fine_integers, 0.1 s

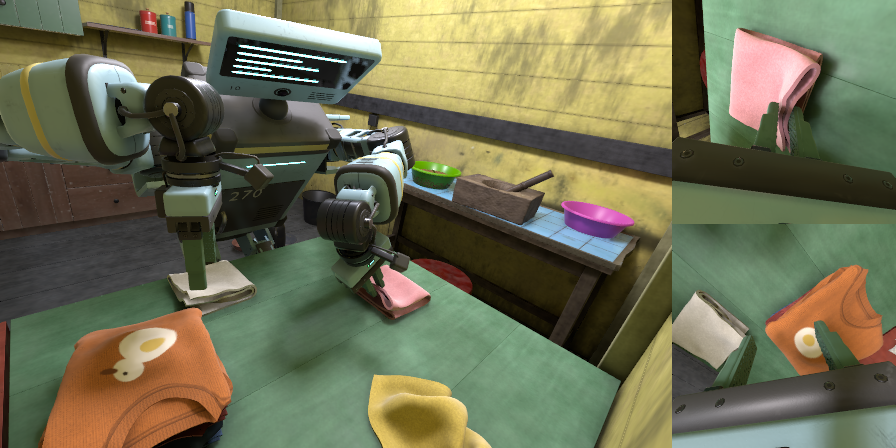R 489 -302 942, 9 1 -100, 86 -50 7, 69. L 547 20 824, -1 57 -82, 0 -82 -57, 14. Base. Camera 888 -439 1203, -66 63 -41, 65 75 12
48886,-30239,94154,26861,15507,1288,6920,54650,1956,82423,-25405,-34,188,1450,0,0,0

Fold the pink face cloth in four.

48885,-30219,94163,26858,15509,1289,6920,54617,1474,83042,-25680,72,128,1750,-15,0,0
